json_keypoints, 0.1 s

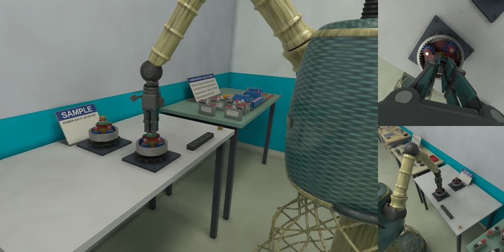R 694 -161 145, 2 -1 -100, -1 -100 1, 15. Base. Camera 385 744 483, 15 -93 -33, -98 -17 3
{"arm": {"points": [691.9, -160.3, 264.6, 694.3, -143.5, 144.5, 694.1, -178.3, 144.7]}, "base": [0.0, 0.0, 0.000]}

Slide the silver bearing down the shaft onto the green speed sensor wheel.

{"arm": {"points": [692.6, -160.5, 253.4, 694.4, -143.7, 133.4, 694.2, -178.5, 133.5]}}
